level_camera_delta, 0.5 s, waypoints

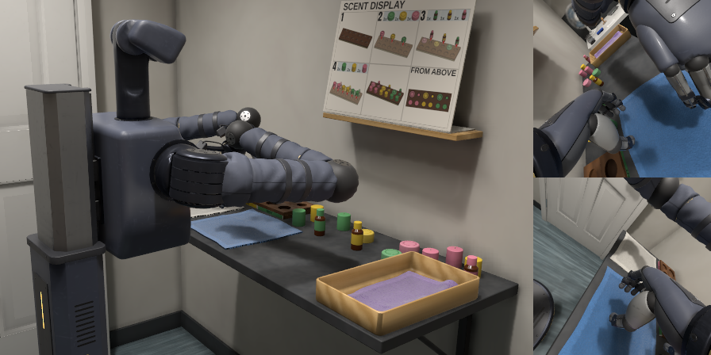R -134 444 1545, 0 100 0, -56 0 83, 51, tips 15 14 124, 21 80 125, 4 80 126, -13 81 121, -28 83 109. L -5 443 1633, 0 100 0, -56 0 83, 52, tips 15 -14 125, 21 -80 126, 4 -80 126, -12 -81 122, -28 -83 109. Base. Camera 1342, 0 24 97, 100 -1 0

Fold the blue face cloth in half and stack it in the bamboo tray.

R499544501500499500501t500501500i500499500m500500500r500499500l500499500 L499544502500499500501t500500500i500500500m500500500r500500500l500500500 B500500500
